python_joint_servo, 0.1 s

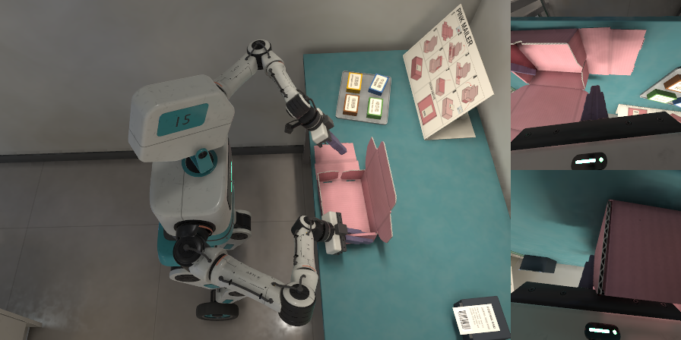R joints 99 31 -125 117 19 -69 114, 579 -124 911, 84 3 -54, -4 100 0, 9. L joints 83 54 -74 126 61 -78 80, 515 165 1005, 60 -17 -78, -6 97 -26, 0. Torso joints 346. Base. Camera 275 -613 2329, -4 47 -88, 100 -1 -5
right.servo_j([1.735, 0.547, -2.182, 2.050, 0.336, -1.207, 1.985])
right.gripper.move(0.009)
left.servo_j([1.448, 0.947, -1.296, 2.192, 1.066, -1.361, 1.389])
left.gripper.move(0.000)
torso.move(0.346)
base.move(0.000, 0.000, 0.000)

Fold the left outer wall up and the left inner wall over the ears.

right.servo_j([1.744, 0.595, -2.159, 2.084, 0.308, -1.196, 2.001])
right.gripper.move(0.000)
left.servo_j([1.402, 1.120, -1.200, 2.099, 1.360, -1.216, 1.222])
base.move(0.000, 0.000, -0.001)
